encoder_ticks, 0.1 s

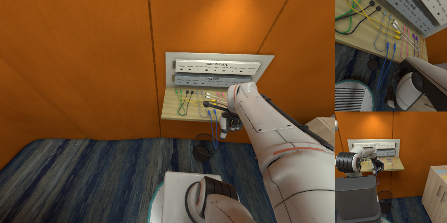R joints 15 -28 137 -33 67 -4, 341 -108 889, -38 -1 -93, 84 -43 -34, 4, tips 24 48 154, 25 85 156, 9 61 104, -14 57 93, -30 56 84. Torso joints 352. Base. Camera 18 161 1418, 67 4 -74, 7 -100 0
2215,1724,3605,1678,2808,1998,4,24,48,154,25,85,156,9,61,104,-14,57,93,-30,56,84,352,0,0,2048

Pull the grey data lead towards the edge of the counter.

2201,1703,3599,1710,2786,1986,0,25,53,152,26,80,154,9,61,101,-14,57,90,-30,56,81,352,0,0,2048
